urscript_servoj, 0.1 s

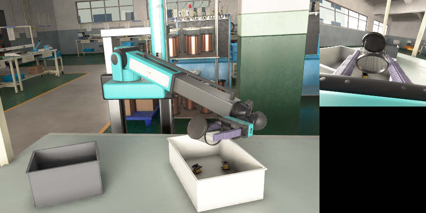R joints -55 75 297 -91 -103 -75, 683 450 125, 68 -73 7, -73 -68 0, 79. Torso joints 673. Camera 1602 458 507, -94 -17 -29, -16 98 -6
servoj([-0.9613, 1.3019, 0.297, -1.5825, -1.7954, -1.3100])
rq_move(97)
set_torso([0.673])

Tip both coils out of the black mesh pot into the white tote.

rq_move(117)
